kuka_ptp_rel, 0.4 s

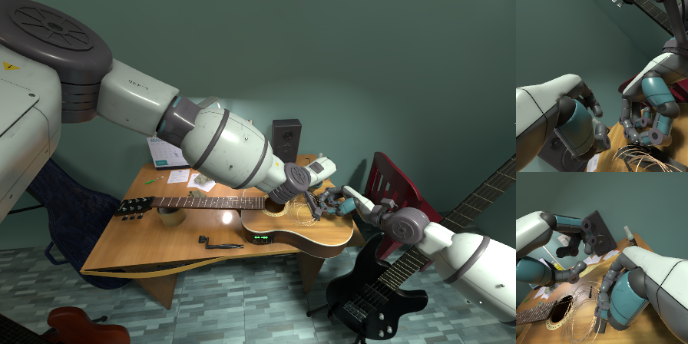R joints 22 62 -12 117 71 -19 59, 646 -274 112, 23 86 -45, 96 -27 -3, 0, tips 24 46 134, 28 66 136, 9 55 84. L joints 134 7 -127 108 -3 -43 109, 692 -277 181, 46 -29 -84, -43 75 -50, 5, tips 24 -40 133, 27 -76 135, 8 -54 93. Torso joints 425. Base. Head -6 40. Camera 225 -9 637, 76 -8 -64, -10 -99 0

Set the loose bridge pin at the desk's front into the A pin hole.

R: PTP_REL {A1 0.14, A2 -0.18, A3 -0.47, A4 -0.41, A5 0.32, A6 0.32, A7 -0.64}
L: GRIP(4.3)
